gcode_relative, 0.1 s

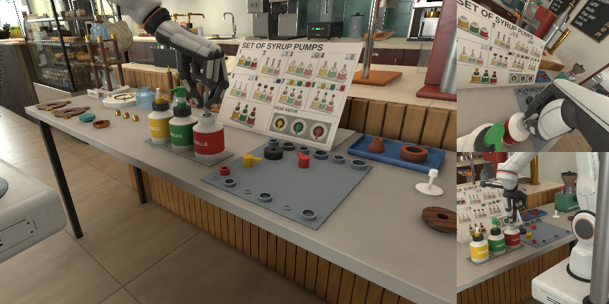R 569 -94 152, 3 -2 -100, 59 -81 3, 1, tips 21 55 176, 33 76 178, 9 78 178, -14 60 82, -31 58 74. Base. Camera 19 -576 338, 73 55 -41, 59 -81 -4

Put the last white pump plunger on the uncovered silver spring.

G91 G1 X-0.2 Y0.3 Z-2.7 A0.0 B0.0 C0.0 S0.0
